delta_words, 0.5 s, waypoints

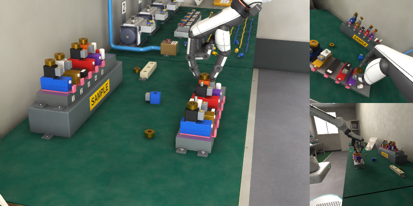R 150 399 1093, -2 100 -2, -97 -1 25, 11, tips 23 44 176, 22 88 178, 9 63 98, -14 59 88, -31 58 79. Base. Camera 517, 1 41 91, 100 -2 0

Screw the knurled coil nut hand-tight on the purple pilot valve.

R up 1 near 1 tipaway 0 close 8t480506500i519495500m500500499r500500500l500500499 B500500500
